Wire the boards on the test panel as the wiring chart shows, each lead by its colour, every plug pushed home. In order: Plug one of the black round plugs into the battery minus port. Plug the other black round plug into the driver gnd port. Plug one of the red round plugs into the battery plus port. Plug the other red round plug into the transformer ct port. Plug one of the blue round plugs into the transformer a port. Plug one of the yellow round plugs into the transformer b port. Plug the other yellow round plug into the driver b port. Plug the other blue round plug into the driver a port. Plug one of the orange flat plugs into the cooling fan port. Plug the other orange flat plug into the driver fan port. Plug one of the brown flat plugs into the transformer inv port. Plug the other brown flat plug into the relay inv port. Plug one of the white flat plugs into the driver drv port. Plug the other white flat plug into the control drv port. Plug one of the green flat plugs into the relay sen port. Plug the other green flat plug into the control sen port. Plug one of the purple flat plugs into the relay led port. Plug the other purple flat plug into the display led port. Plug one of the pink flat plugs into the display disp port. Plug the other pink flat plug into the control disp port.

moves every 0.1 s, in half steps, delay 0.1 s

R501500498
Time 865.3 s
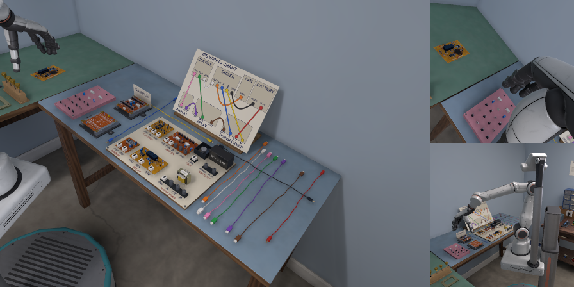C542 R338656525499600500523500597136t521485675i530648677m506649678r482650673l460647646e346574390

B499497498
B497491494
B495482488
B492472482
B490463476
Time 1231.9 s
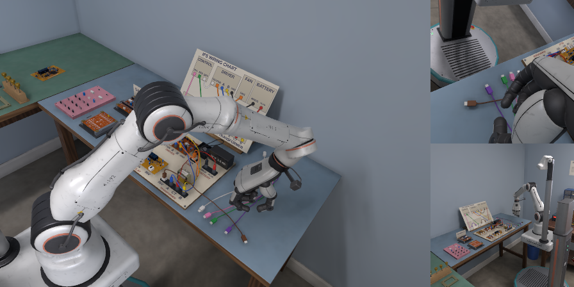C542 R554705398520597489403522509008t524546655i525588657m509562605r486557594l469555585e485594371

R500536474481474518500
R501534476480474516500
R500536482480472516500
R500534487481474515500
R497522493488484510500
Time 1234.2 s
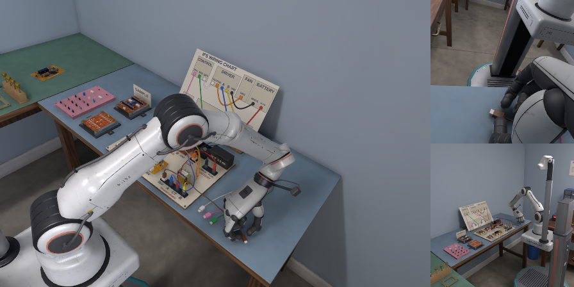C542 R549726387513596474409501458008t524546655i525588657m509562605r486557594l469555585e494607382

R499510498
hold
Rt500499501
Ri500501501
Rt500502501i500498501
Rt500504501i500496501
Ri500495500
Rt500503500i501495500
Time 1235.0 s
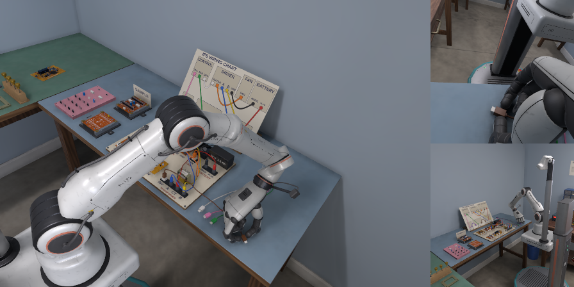C542 R549728387513596474409500458005t524548654i525586656m509562605r486557594l469555585e494609383

Rt500502500i501495500
Rt500502500
Rt500502499i500497499m500500499r500500499l501500499
Rt501507497i501493496m500500496r500500496l501501496
Rt501511495i502489494m500500495
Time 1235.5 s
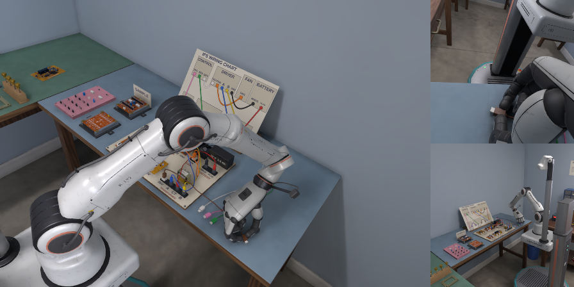C542 R549728387513596474409501458000t525550654i526581656m509562604r486557593l470555584e494609383

Rm500500495r500500496l501501496
R499502498t501512496i502489495m500500496r500500496l501501496
Rm500500496r500500496
Rm500500496r500501496l500501497
Rm500500496r500501496l500501497
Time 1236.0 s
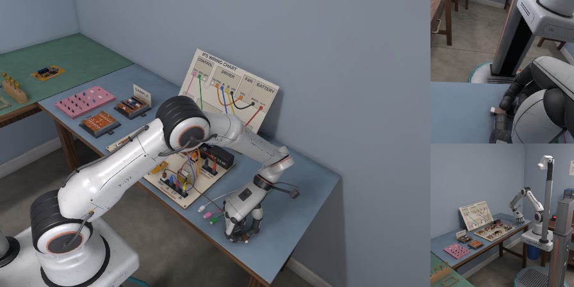C542 R549728387513596474409501458000t525551653i526580656m509562597r486557587l470557578e494609383

Rm500500496r500501496l500501497
R499496498m500500496r500501496l500501497
R499488498
R497478500502502499500t501509496i502490495m500501497r499502498l500501498
R495466504508510491500t501505498i501493497m500502498r499502498l500501498
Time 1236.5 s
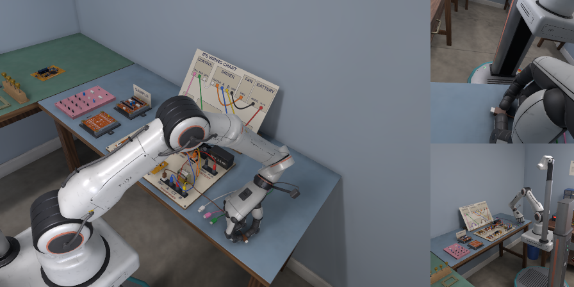C542 R549727387512596474409500459000t525552654i526580656m509562591r486558581l469559574e494608383

R496460508516518485500t500504499i500495498
R497456513522522482500t501504498r500502499
R495458517522524482500
R495458519520524481500t501505498i501494497
R495462522522522482500i501495497
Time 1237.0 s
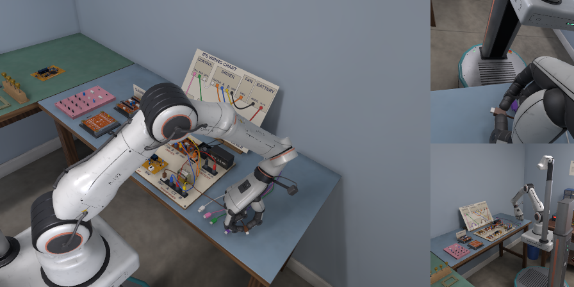C542 R549717391522596484405518475000t525551654i526580657m509564589r486561579l469560572e486596376

R496460527522524482500i501494497
R496458527522524482500t501507497i502493496
R494460528523522481500t500506498i501494497
R494460528523522481500t501507497i501493496
R494460531522522482500t501508497i501492496
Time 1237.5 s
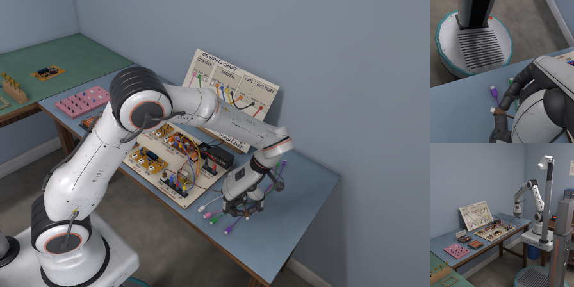C542 R549707399538593496407538502000t525551654i526580656m509564589r486561579l469560572e473585368

R494460531522522482500t502509496i502491495
R492458532523522481500t501508497i501492496
R494456531523522481500t501509496i502491495
R494456533523522481500t501510496i502489495
R494458533522520482500t501512495i502488494
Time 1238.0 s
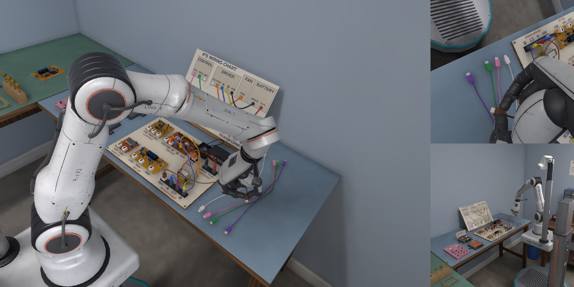C542 R549695408554584504419550530000t525551654i526580656m509564589r486561579l469560572e458577362

R495456535523520481500t502512495
R493454536526522481500i502488494
R493454536525520483500
R493454536525520483500
R493452539526520481500t502511496i502489495
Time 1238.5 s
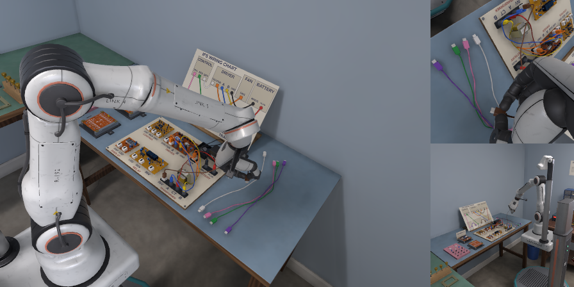C542 R548683418569572508437554556000t525551654i526580656m509564589r486561579l469560572e444573356

R490450539526520481500t502512495i502488494
R490450542526520484500
R487452544526518484500
R476454550529518484500
R465458555530518486500
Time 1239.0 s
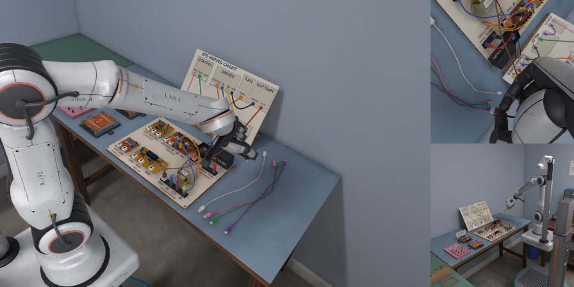C542 R547669429581558508459546579000t525552654i526580656m509564589r486561579l469560572e431571350

R448468560530518489500
R437478562529516492500
R427488559526516494500
R425494556525514495500
R422494556523512497500
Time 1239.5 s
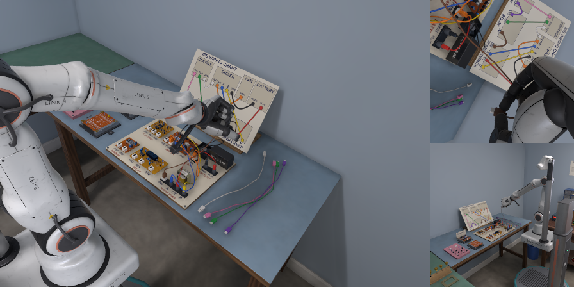C542 R534662444587548507479526594000t525552654i526580656m509564589r486561579l469560572e424572344

R420496554523512500500
R419506546518514500500
R417520537516514500500
R420534522511516501500
R425542509507518502500
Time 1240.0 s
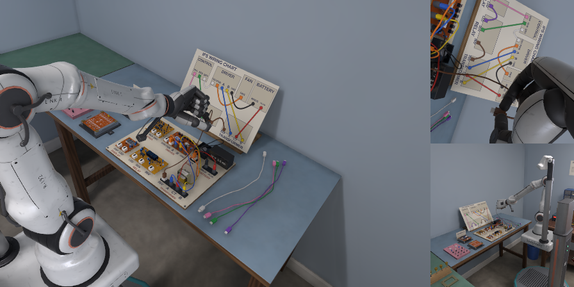C542 R510665458588547502495507600000t525552654i526580656m509564589r486561579l469560572e428571344

R428550500504520502500
R430556493500520500500
R433558490499522498500
R434558489496524495500
R432560489494526492500
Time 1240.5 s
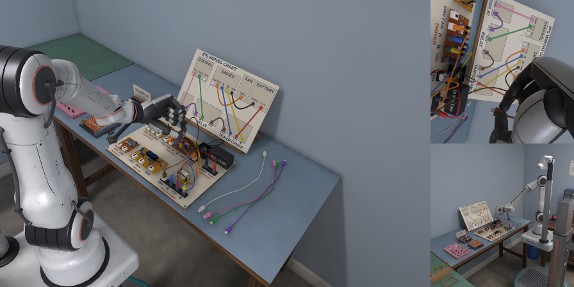C542 R492678456587547487512504599000t525551654i526580656m509564589r486561579l469560572e430571356

R433560490494526489500
R433562490496530488500
R436560491496532485500
R442558493497532484500
R450556492500534484500
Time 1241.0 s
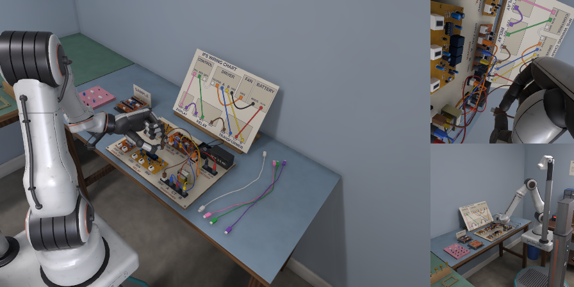C542 R473693452585537463538505592000t525551654i526580656m509564589r486561579l469560572e422579386

R465554495503534487500
R479550496504532489500
R492530496502520493500
R499510498
hold
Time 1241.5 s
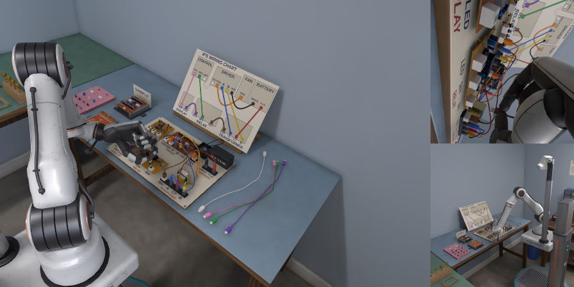C542 R464706450576528441562497579000t525551654i526580656m509564589r486561579l469560572e412596408

Rt502508497i502491495
Rt501505498i501494497
hold
R502498496
hold
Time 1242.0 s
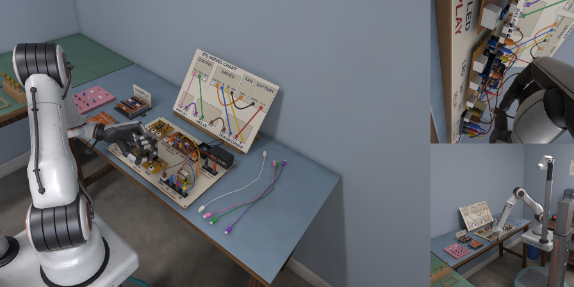C542 R464706450576528441562498579000t525551654i526580657m509564589r486561579l469560572e412596408

R503500497
hold
hold
hold
R500516500506500498500
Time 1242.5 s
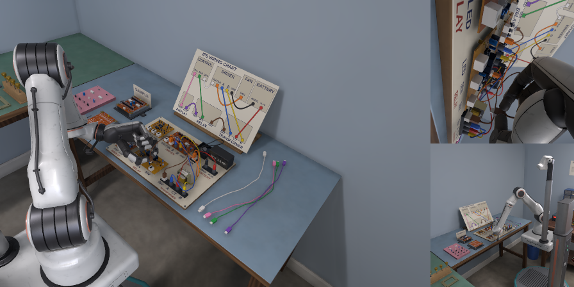C542 R464706450576529441562498579000t525551654i526580657m509564589r486561579l469560572e412596408

R500532500509500495500
R502534499507500497500t501506498
R502524499t501508497i501492496
R502518499t502509496i502491495
R500514497t501505498i501494497
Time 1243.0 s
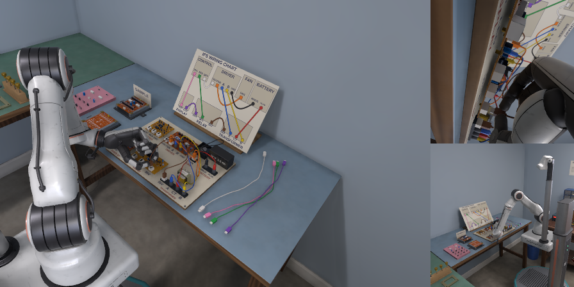C542 R464713450576529442562493578000t525551654i526580656m509564589r486561579l469560572e411601413

R500508497
Rt501506498
Rt502507498i502492496
Rt502509497i502491495
Rt503512495i503488493m500500501r499500501l501500501
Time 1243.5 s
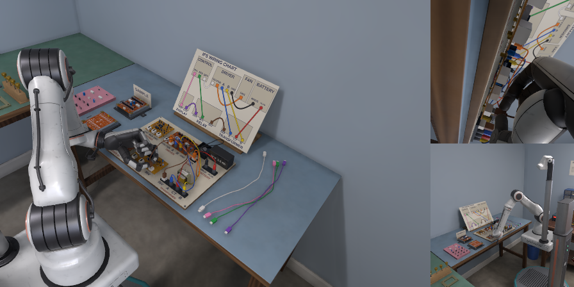C542 R464715451576530443562492578000t524551654i526580656m509564589r486561579l469560572e410602414

Rt504520491i504481489l501499502
Rt505525487i505476484l501499501
R503506495506500495500
R502512493511500491500t505525487i506475484r500500499l500500499
R501518492511500491500m500500499
